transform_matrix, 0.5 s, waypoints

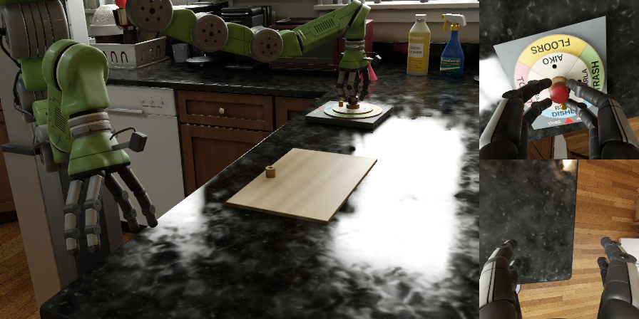R 432 -443 117, 30 -22 -93, 5 -97 24, 126, tips 18 -74 147, 18 74 147, -18 74 147, -18 -74 147. L 527 626 71, 0 -1 -100, -36 -93 1, 22, tips 19 19 147, 18 -19 147, -18 -19 147, -18 19 146. Base. Camera 917 -981 483, -42 84 -35, 90 43 -5
right matrix: 0.951 0.052 0.304 0.432 0.123 -0.968 -0.217 -0.443 0.283 0.244 -0.927 0.117; gripper: 0.126; thumb: 0.018 -0.074 0.147; index: 0.018 0.074 0.147; middle: -0.018 0.074 0.147; ring: -0.018 -0.074 0.147
left matrix: 0.934 -0.356 -0.004 0.527 -0.356 -0.934 -0.005 0.626 -0.002 0.007 -1.000 0.071; gripper: 0.022; thumb: 0.019 0.019 0.147; index: 0.018 -0.019 0.147; middle: -0.018 -0.019 0.147; ring: -0.018 0.019 0.146
base: 0.000 0.000 0.000

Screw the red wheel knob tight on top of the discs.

right matrix: 0.951 0.053 0.304 0.432 0.123 -0.969 -0.216 -0.443 0.283 0.243 -0.928 0.117
left matrix: 0.883 -0.469 0.004 0.527 -0.469 -0.883 -0.002 0.626 0.004 0.000 -1.000 0.071; gripper: 0.005; thumb: 0.019 0.010 0.146; index: 0.018 -0.008 0.146; middle: -0.018 -0.008 0.146; ring: -0.018 0.010 0.146
